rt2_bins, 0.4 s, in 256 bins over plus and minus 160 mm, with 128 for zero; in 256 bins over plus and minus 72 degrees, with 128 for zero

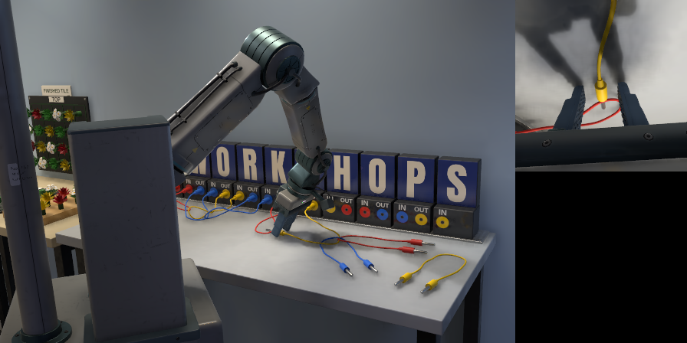R 352 -389 899, 37 27 -89, -60 80 -1, 38. Base. Camera -927 18 1371, 94 -26 -23, -28 -96 -5

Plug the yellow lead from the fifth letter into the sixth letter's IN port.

0 128 128 126 128 128 128 254 128 128 128
